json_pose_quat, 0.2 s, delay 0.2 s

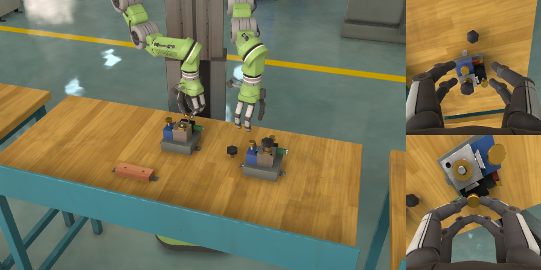R 332 18 114, 0 0 -100, -65 -76 0, 17, tips 18 -16 145, 18 17 146, -18 4 141, -18 -5 141. L 476 232 175, 0 0 -100, -88 48 0, 64, tips 19 40 147, 18 -40 147, -18 -40 147, -18 40 147. Base. Camera 1732 171 991, -82 -7 -57, -7 100 -2
{"right": {"position": [0.332, 0.018, 0.114], "rotation": [0.001, 0.938, -0.346, -0.001], "gripper": 0.017, "thumb": [0.018, -0.016, 0.145], "index": [0.018, 0.017, 0.146], "middle": [-0.018, 0.004, 0.141], "ring": [-0.018, -0.005, 0.141]}, "left": {"position": [0.476, 0.232, 0.175], "rotation": [0.000, -0.509, 0.861, -0.001], "gripper": 0.064, "thumb": [0.019, 0.040, 0.147], "index": [0.018, -0.040, 0.147], "middle": [-0.018, -0.040, 0.147], "ring": [-0.018, 0.040, 0.147]}, "base": [0.000, 0.000, 0.000]}

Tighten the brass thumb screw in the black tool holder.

{"right": {"position": [0.347, 0.024, 0.115], "rotation": [0.002, 0.674, -0.739, -0.001], "gripper": 0.003, "thumb": [0.018, 0.015, 0.127], "index": [0.018, -0.029, 0.115], "middle": [-0.018, -0.026, 0.120], "ring": [-0.018, 0.025, 0.120]}, "left": {"rotation": [0.001, -0.509, 0.861, -0.001]}}
